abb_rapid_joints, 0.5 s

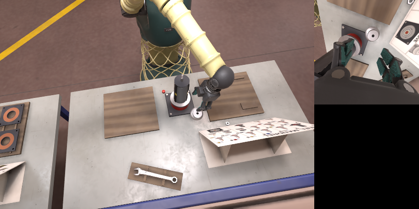R joints 139 -10 26 74 -16 -77 120, 794 58 173, -13 -18 -97, 99 3 -13, 74. Torso joints 508. Base. Camera 1200 -153 993, -46 1 -89, 13 99 -6
MoveAbsJ [138.9,-9.5,25.6,74.3,-16.4,-76.8,119.7], vmax, fine, tool0;
g_MoveTo 74.5;
Set_torso [508.3];
Set_base [0.0,0.0,0.0];

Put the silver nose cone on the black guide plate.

MoveAbsJ [134.1,-12.7,17.9,72.4,-2.2,-75.7,150.8], vmax, fine, tool0;
Set_base [-0.1,0.1,0.0];
